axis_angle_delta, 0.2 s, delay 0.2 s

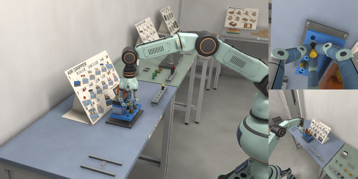R 607 229 118, 0 0 -100, 98 -21 0, 8, tips 0 -12 146, 10 6 146, -11 6 146. Base. Camera 164 1418 768, 30 -86 -41, -94 -34 3

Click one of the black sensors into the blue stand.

position: 0.0 0.2 -1.6; rotation: 0.83 -0.55 0.02 0.5; gripper: 1.2; thumb: 0.0 2.0 -1.2; index: -2.5 -1.5 -2.0; middle: 2.6 -1.3 -1.9
base: 0.0 0.0 0.0
